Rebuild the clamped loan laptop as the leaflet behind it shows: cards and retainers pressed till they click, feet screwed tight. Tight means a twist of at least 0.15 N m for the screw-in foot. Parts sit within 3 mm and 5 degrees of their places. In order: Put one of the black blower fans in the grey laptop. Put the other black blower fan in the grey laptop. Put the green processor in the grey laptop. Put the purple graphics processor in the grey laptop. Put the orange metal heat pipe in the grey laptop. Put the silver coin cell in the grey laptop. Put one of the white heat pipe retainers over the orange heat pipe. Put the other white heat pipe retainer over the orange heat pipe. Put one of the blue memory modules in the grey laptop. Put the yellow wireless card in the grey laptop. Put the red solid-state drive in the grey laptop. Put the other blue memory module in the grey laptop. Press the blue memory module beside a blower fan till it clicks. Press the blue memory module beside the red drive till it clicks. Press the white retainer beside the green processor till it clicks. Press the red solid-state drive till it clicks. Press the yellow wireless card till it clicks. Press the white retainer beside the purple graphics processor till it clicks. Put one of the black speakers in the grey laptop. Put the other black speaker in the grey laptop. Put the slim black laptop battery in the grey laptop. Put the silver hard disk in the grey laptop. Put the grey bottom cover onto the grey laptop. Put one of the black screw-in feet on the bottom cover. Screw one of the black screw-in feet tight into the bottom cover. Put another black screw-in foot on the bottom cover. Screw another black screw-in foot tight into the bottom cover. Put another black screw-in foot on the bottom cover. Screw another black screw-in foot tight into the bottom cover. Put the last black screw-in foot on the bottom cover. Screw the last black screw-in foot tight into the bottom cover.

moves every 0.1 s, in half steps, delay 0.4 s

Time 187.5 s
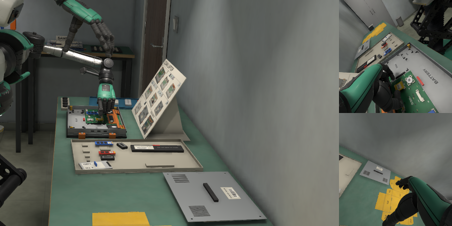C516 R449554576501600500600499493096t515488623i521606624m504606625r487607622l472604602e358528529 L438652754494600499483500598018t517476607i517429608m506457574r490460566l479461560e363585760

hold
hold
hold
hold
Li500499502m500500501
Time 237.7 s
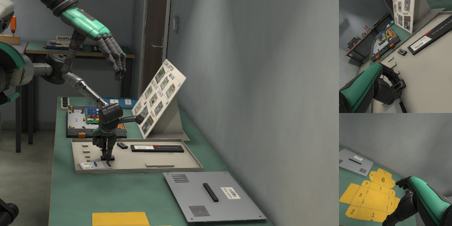C516 R462554510501600500600499494096t515488623i521606624m504606625r487607622l472604602e372529462 L458660658499600505525505403019t515470624i524436625m506436625r491460562l479461556e406592685

L496458505e490482506
L494452513e485470508
L484454541r499499499l500499499e457470519
L472462571
L460478599500502500500
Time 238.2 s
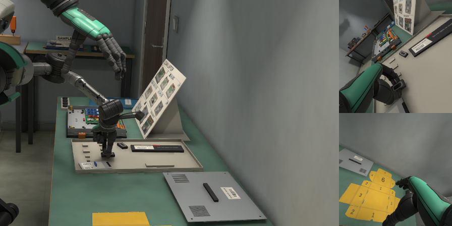C516 R463554510501600500600500494096t515488623i521606624m504606625r487607622l472604602e372529462 L458656658499600505524505403019t515470624i524436625m506436625r490460559l479461553e405591686

L453492614t501483495r500498499l500499499
L451498621
L453500624
L453500624502502501500
L451498623e417496491
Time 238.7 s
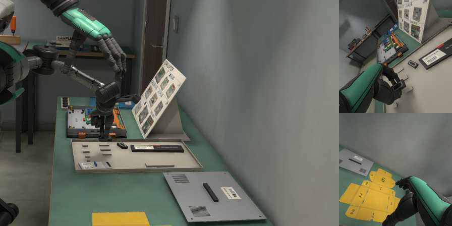C516 R463554510500600500600500494096t515488623i521606624m504606625r487607622l472604602e372529462 L454646669499600504524504403019t515470624i524436625m506436625r490459557l478459551e390586691

L451498623e429502488
L451500621501502498500
L453500622
L453498624502502501500
L453500624502502501500e477498493
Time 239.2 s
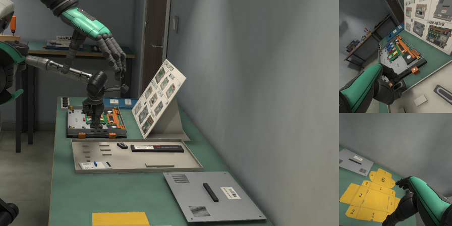C516 R463554510501600500600500494096t515488623i521606624m504606625r487607622l472604602e372529462 L440646705498600504523504403019t514470624i524436625m506436625r490457556l478458551e363584692

L453500624e487504496
L453500624502502499500e498504499
L453500624e508504502
L456498620e517504505
L457498615e527506508
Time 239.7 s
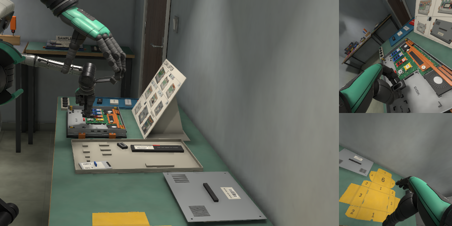C516 R462554510501600500600499494096t515488623i521606624m504606625r487607622l472604602e372528462 L428646734498600504521504402019t514470624i524436625m506436625r490457556l478458551e351584689

L462504604502502499500
L469508587
L481514559
L490520535
L500518516
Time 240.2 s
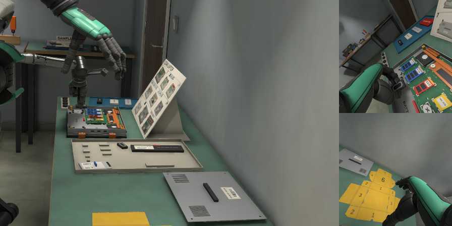C516 R463554510501600500600499494096t515488623i521606624m504606625r487607622l472604602e372529462 L415646767498600504520504402019t514470624i524436625m506436625r490457556l478458551e354585690

L502510507
L502504501
hold
hold
hold
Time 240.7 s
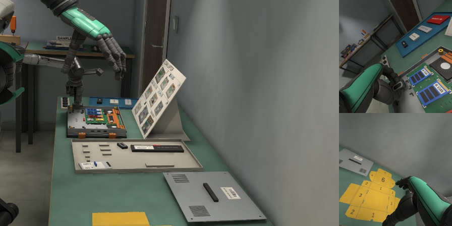C516 R463554510501600500600499494096t515488623i521606624m504606625r487607622l472604602e372529462 L409650785499600504519504402019t514470624i524436625m506436625r490457556l478458551e362586692

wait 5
L500506500
L500514500498498499500
L500520500
L502518501500498500500
L500514500500498500500
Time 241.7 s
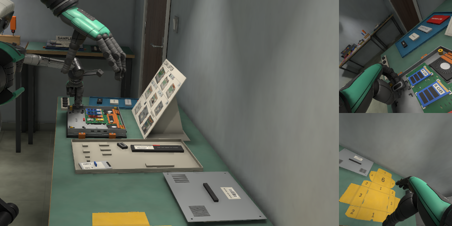C516 R462554510501600500600499494096t515488623i521606624m504606625r487607622l472604602e372529462 L409651785499600505519505402019t514470624i524436625m506436625r490457556l478458551e363586692

L498508499t502487496i499507498m500506498
Lt501496499i500502499m500502499
L500500500t500501500i500499500m500499500
Lt500501500i500499500
Lt500501500i500498500m500498500
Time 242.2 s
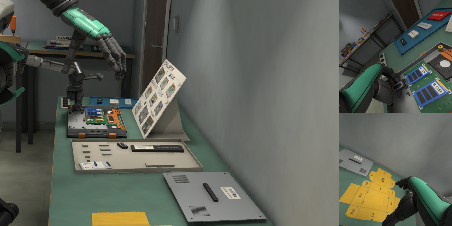C516 R463554510501600500600499494096t515488623i521606624m504606625r487607622l472604602e372529462 L409655785499600504521504402019t514470624i524436625m506436625r490457556l478458551e365587692

Lt500502500i500497500m500497500
Lt500502500m500497500
L500500500m500496500
hold
Lm500496501
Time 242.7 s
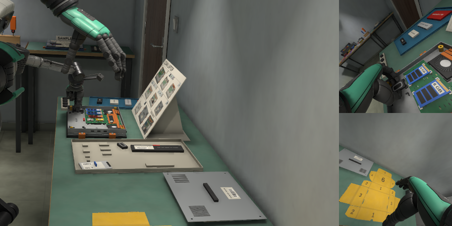C516 R462554510501600500600499494096t515488623i521606624m504606625r487607622l472604602e372529462 L409656785499600504521504402023t514473624i524435625m506435625r490457556l478458551e365587692

hold
Lm500496501
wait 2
L500496500
L500488500
L500480500m500499501
L501472498t501501500m500502500r500503503l500501501
L507466490500504500500i500499500r500502506l501502505
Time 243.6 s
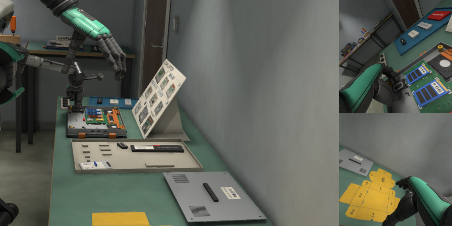C516 R462554510501600500600499494096t515488623i521606624m504606625r487607622l472604602e372529462 L409655785499600504521504402027t514474624i524432625m506432624r490457556l478458551e365587692

L515466475500508500500r500501505l500502504
L531474449500514500500r500500503l501502504
L546484426500520500500r500500502l500501505
L560492407500530500500r500500502e454502487
L569498395498538499500r500500502
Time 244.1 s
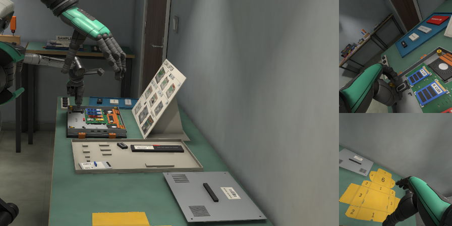C516 R463554510501600500600499494096t515488623i521606624m504606625r487607622l472604602e372529462 L410649783499600504519504402029t515475624i524432625m506431625r490460560l478460554e363586692

L573502388498542499500r500500502
L574502386498546499500r500500502
L574500386498548499500r500500502l501500500
L574500384498550499500e494500498
L574502384498550499500e500504500
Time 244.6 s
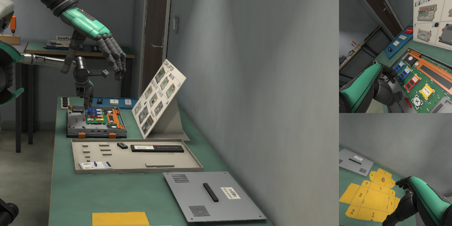C516 R462554510500600500600500494096t515488623i521606624m504606625r487607622l472604602e372529462 L425646761500600505494505400029t515475624i524431625m506431625r490459564l478461559e352585689

L574502386498550499500e510500503
L572502385500548500500e521502506
L574498386498546499500e526502510
L573500388498542499500e538502513
L568504392498538499500e548500514
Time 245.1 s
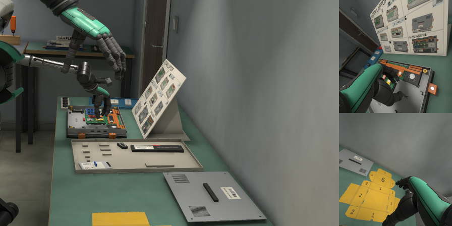C516 R462554510501600500600499494096t515488623i521606624m504606625r487607622l472604602e372528462 L444646730502600504452505413029t515475624i524431625m506431625r490460566l479461559e348584688

L557516408500530500500e549506512
L547526428500522500500
L530534454498516499500
L512534479
L502524494
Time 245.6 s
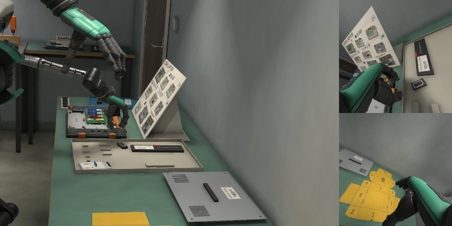C516 R462554510501600500600499494096t515488623i521606624m504606625r487607622l472604602e372529462 L463646700503600504422504438029t515475624i524431625m506431625r490460566l479461559e357584691

L501514498
L500506500500502500500
hold
hold
hold
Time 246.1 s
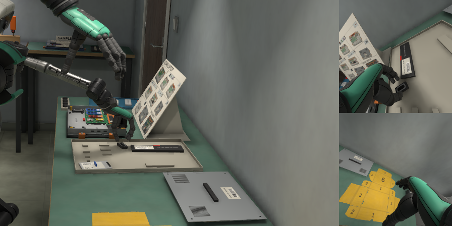C516 R463554510501600500600499494096t515488623i521606624m504606625r487607622l472604602e372529462 L468654692503600503417504445029t515475624i524431625m506431625r490460566l479461559e364585692

hold
L499506502
L499516502
L499524502
L498526501
L499518502501502498500
L500510500
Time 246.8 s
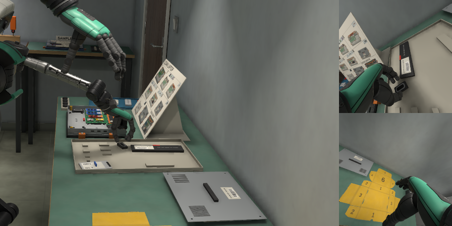C516 R462554510501600500600499494096t515488623i521606624m504606625r487607622l472604602e372529462 L468655692503600503416504446029t515475624i524431625m506431625r490460566l479461559e365585692

L500504500
hold
hold
L500500500t500498500i500502500m500502500
L502498501t500495500i500504500m500505500
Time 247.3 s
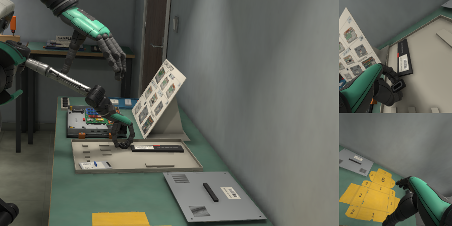C516 R462554510501600500600499494096t515488623i521606624m504606625r487607622l472604602e372529462 L468660692504600503416505447029t515475624i524431625m506431625r490460566l479461559e366585692

Li500504500
Lt500496500i500505500m500505500
Lt500501500i500505500m501500500
Lt500496499i499501499m500502499
Lt501488497i499503499m500504498r500500498l500499498
Lt502481495i499505498m499507497r500500497l501500497
L499494502t502483495i499507498m500507497l501500497
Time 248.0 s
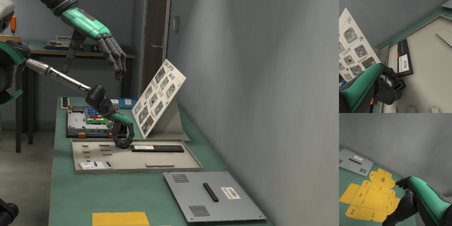C516 R463554510501600500600499494096t515488623i521606624m504606625r487607622l472604602e372529462 L468660692504600503416505447022t515472625i524435626m506436626r490460566l479461559e366585692

L500486500i499509498m500509497r500500497l501500497
L498476499r500500497
L498470499500498500500t501484495l500500498
L497462503500494500500r500500497l500500498
L490456507500488500500
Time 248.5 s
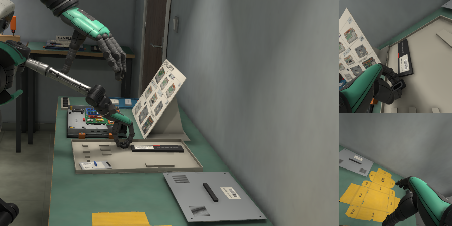C516 R463554510501600500600499494096t515488623i521606624m504606625r487607622l472604602e372529462 L468659693504600503416505447019t515470624i524435625m506436625r490460563l479461556e366585692

L470456519499474502500r500499497l500499498
L447460533500460500500e461506491
L424474547500442500500
L407490557500430500500r499499499l500499499
L402498562499422502500
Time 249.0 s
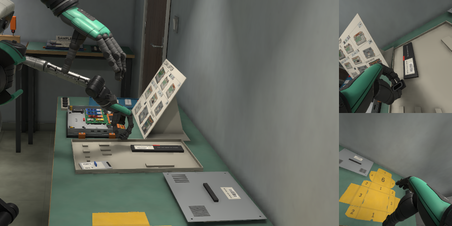C516 R463554510500600500600500494096t515488623i521606624m504606625r487607622l472604602e372529462 L466650694504600503420505441019t515470624i524436626m507436625r490460559l479461553e363584692

L401500564499420502500e470502489
L404502560499424502500r500499499l500499499e472504490
L408502559502430501500e474504490
L419508552501444502500
L435512540499460502500
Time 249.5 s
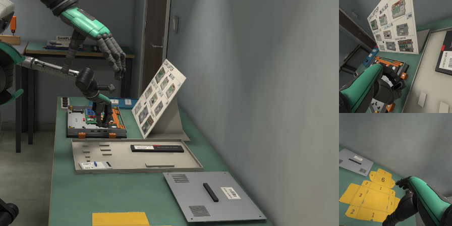C516 R462554510501600500600499494096t515488623i521606624m504606625r487607622l472604602e372529462 L444645708502600504467505406019t515470624i524436626m507436625r490458557l478459552e351584689

L458518525499478502500
L477520514502490501500
L492516508
L497510503
hold
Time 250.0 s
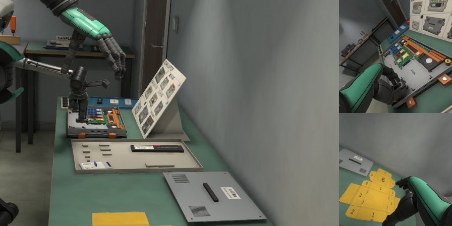C516 R462554510501600500600499494096t515488623i521606624m504606625r487607622l472604602e372528462 L425647720500600504515504401019t515470624i524436626m507436625r490458556l478458551e344585686

hold
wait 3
L500508500
L500518500
L502522501501502502500
L502520501
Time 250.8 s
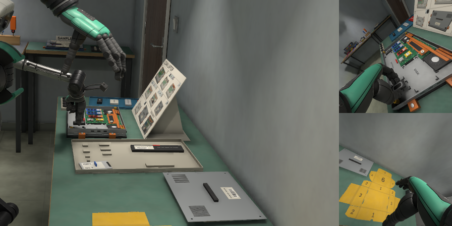C516 R462554510501600500600499494096t515488623i521606624m504606625r487607622l472604602e372528462 L422650722499600505519505402019t515470624i524436626m507436625r490458556l478458551e343584686

L500514500502500501500
L499508498t501488497i499506498m499507498
L501504498t500496499i500502499m500502499
Lt500501500i500499500m500499500
Lt500501500i500499500m500499500
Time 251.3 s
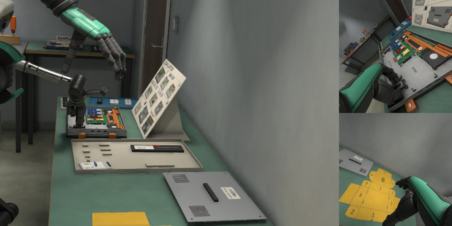C516 R463554510501600500600499494096t515488623i521606624m504606625r487607622l472604602e372528462 L422655722498600506518506402019t515470624i524436626m507436625r490458556l478458551e345584687

Lt500502500i500498500m500498500
Lt500502500i500498500m500498500
Lt500503500i500497500m500497500
Lt500502500r500501502l500501502
Lr500501504l500501503
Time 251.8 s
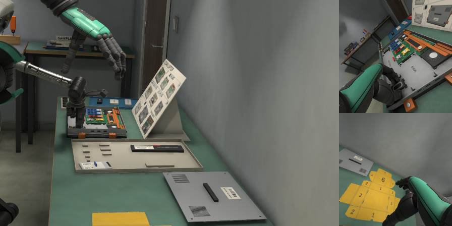C516 R463554510501600500600499494096t515488623i521606624m504606625r487607622l472604602e372528462 L422656722498600506518506402023t515472624i524434626m507434626r490458556l478458551e346584687

Lr500503505l501502506
Lr500501506l500501504
Ll500500503
Lr500499503l500500502
Lr500500502
Lr500500502
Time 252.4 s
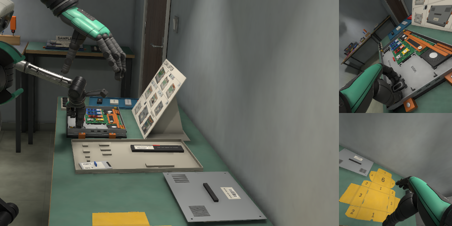C516 R462554510501600500600499494096t515488623i521606624m504606625r487607622l472604602e372528462 L422656722498600506518506402029t515475624i524431626m507431626r490459560l478460554e346584687

Ll501500501
Lr500500501
hold
L501500498l500501501
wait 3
L500492500
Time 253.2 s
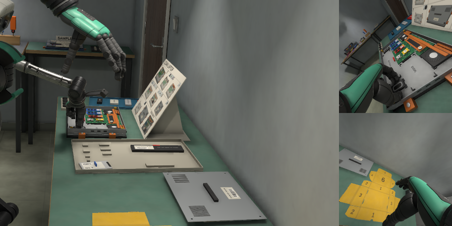C516 R462554510501600500600499494096t515488623i521606624m504606625r487607622l472604602e372528462 L422656722498600506518506402029t515475624i524431626m507431626r490460566l479460559e345584687

L498484499
L498476499
L502470499t500503500i500498500m500498500e495508496
L514466496t500508500i500492500m500492500e504510501
L530464488t500513500i500487500m500487500e516504509
L557472476t501516500i500485500m500485500e548500520
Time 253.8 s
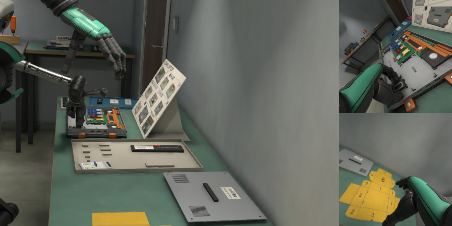C516 R463554510501600500600499494096t515488623i521606624m504606625r487607622l472604602e372528462 L422654722498600506518506402029t515475624i524431626m507431626r490460566l479461559e345584687

L582486467e575504527
L606496457498502499500
L621498453t500502500
L624500450498500499500
L623500447498500499500
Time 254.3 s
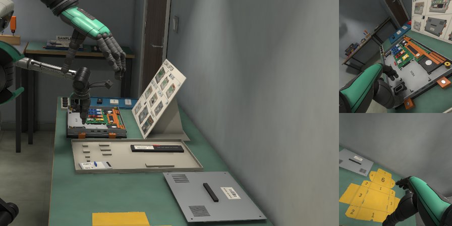C516 R462554510501600500600499494096t515488623i521606624m504606625r487607622l472604602e372528462 L428646719499600506518506402053t515487624i524418626m507419626r490460566l479461559e349585688

L623500447
L622500449498502499500
L622500451
L617502452499500498500
L599514457499500498500e594500454
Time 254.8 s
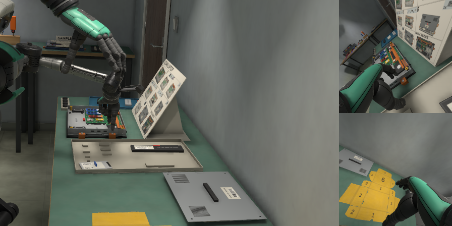C516 R463554510501600500600499494096t515488623i521606624m504606625r487607622l472604602e372528462 L456646708499600505518505402065t515493624i524414626m507414626r490460566l479461559e381585693

L576526465
L547532482
L521534493
L506524500
L500512500
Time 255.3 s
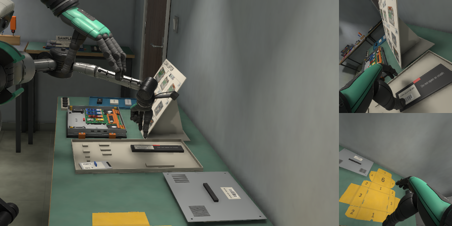C516 R463554510501600500600499494096t515488623i521606624m504606625r487607622l472604602e372529462 L490647693499600503518503402065t515493624i524414626m507414626r490460566l479461559e412586682

hold
hold
L500500500
hold
hold
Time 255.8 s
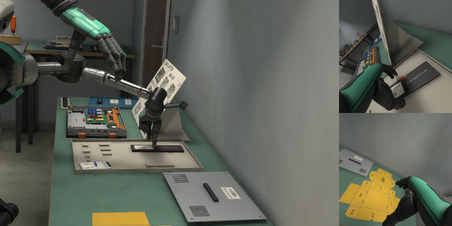C516 R462554510501600500600499494096t515488623i521606624m504606625r487607622l472604602e372529462 L497654691499600503518503402065t515493624i524414626m507414626r490460566l479461559e419588678

hold
L499508502
L499516502
L499522502
L499524502
L500518500498498499500
L500510500t500497500i500502500m500503500
L500504500500500500500t500495500i500504500m500505500
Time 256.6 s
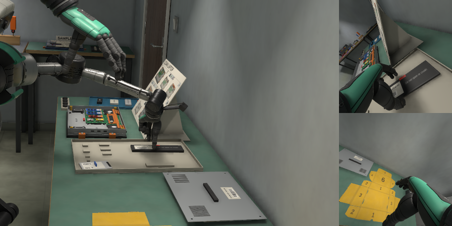C516 R462554510501600500600499494096t515488623i521606624m504606625r487607622l472604602e372529462 L497656691499600503517503402065t515493624i524414626m507414626r490460566l479461559e419589677

Lm500505500
Lt500495500i500505500m500505500
Lt500496500i500505500m500506500
Lt500496500i500505500m500500499
Lt500501500i500501500
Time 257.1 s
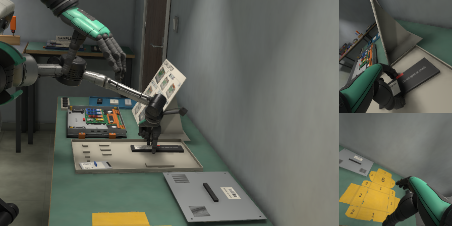C516 R463554510501600500600499494096t515488623i521606624m504606625r487607622l472604602e372529462 L497660691499600502518502402061t515491624i524415626m507416626r490460566l479461559e420590677

Lt500487499i499505499m500507498r500500499l500500499
Lt501474496i498512498m499514497r500500497l501500497
Lt503464492i498517497m499518496
Lr500500497l501499497
Lt503464491i499518497m500518496r500500497l501499498
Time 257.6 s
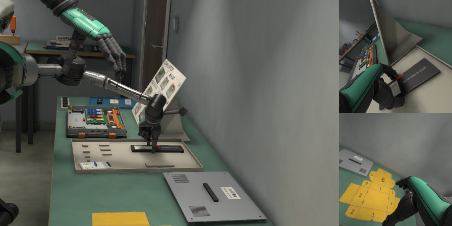C516 R462554510501600500600499494096t515488623i521606624m504606625r487607622l472604602e372529462 L497660691499600502518502402055t515489625i524420626m507419625r490460566l479461559e420590677

Lm500518495l500500498
Lr500500497l500500498
hold
Lr500499497l500499498
L500498500
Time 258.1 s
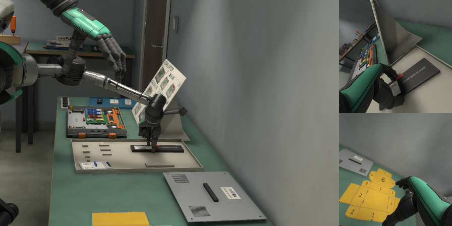C516 R462554510501600500600499494096t515488623i521606624m504606625r487607622l472604602e372529462 L497660691499600502518502402050t515487625i524422625m506422625r490460562l479460555e420590677

L500494500
L500486500r500499498l500499498
L500474500
L498466499
L496456501500504500500r499499499
L486448506500510500500
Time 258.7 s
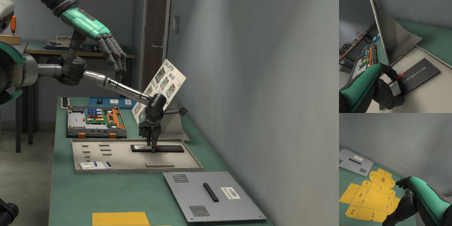C516 R463554510500600500600500494096t515488623i521606624m504606625r487607622l472604602e372529462 L497660691499600502518502402050t515487625i524422625m507422625r490459558l479459552e420590677

L461452522500520500500
L433462539501528498500
L406476554500538500500
L391488563500548500500
L384496565498554499500
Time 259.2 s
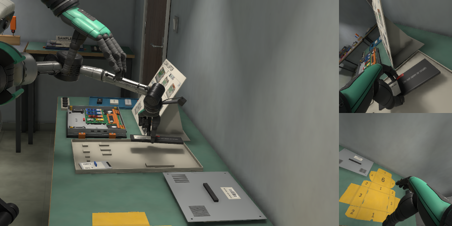C516 R463554510500600500600500494096t515488623i521606624m504606625r487607622l472604602e372529462 L495649692499600502513502401050t515487625i524422625m507422625r490458556l478459551e416587679

L384498565498558499500e322504512
L385498569500560500500e327508489
L386500572500562500500e340508470
L388500579500564500500
L394498582500562500500
